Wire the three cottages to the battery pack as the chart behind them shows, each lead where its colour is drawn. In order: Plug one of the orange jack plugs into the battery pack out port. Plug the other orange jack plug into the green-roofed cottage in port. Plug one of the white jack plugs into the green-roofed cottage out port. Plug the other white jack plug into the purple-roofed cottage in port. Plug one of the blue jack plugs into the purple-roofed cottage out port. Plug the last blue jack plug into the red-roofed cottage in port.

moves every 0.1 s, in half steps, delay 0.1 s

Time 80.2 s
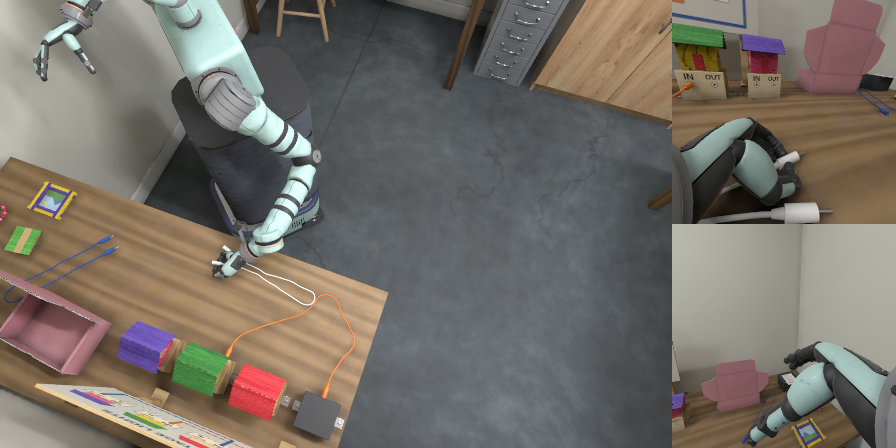C567 R346695425517563424413474459081t513490603i518589604m503590605e313668525 L412806345428565525534501594003t516473590i516453590m505463561e478782424

L502492504
L502486502i503512493
L502482502t501488495i502510494m500500498
L502474502t501491497i502508495m500500498e504496497
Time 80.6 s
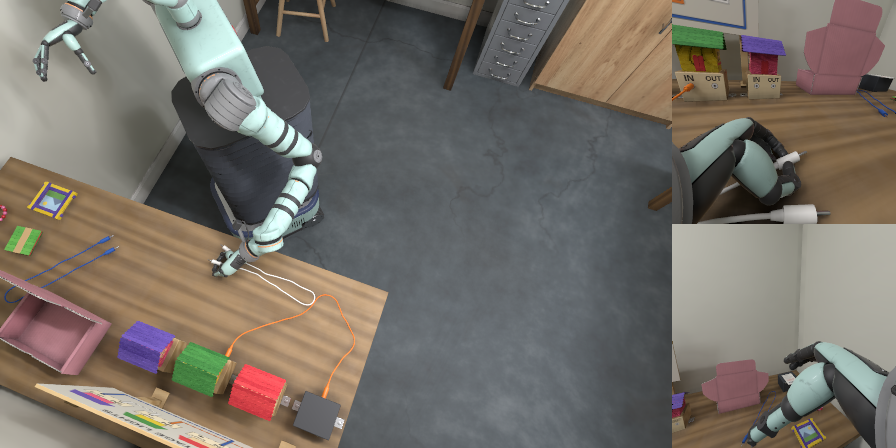C567 R346695425517563424413474459081t513490603i518589604m503590605e313668525 L412804345428564526534500594002t515472589i515453592m506462558e478782424

L500462502m500500498e509494493
L500462502m500500498e513490492
L502470502t501493497i500507495m500500498e511492493
L502480502t501494498m500500498
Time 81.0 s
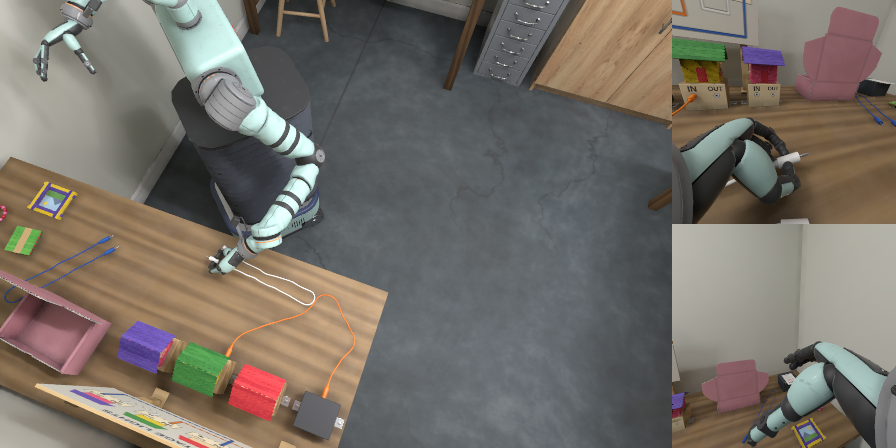C567 R346695425517563424413474459081t513490603i518589604m503590605e313668525 L412797345428565526534500594002t515472590i517453592m506462556e481780422

L500488502t501496498i500505496m500500498
Lm500500498
Lm500500498
L502498502
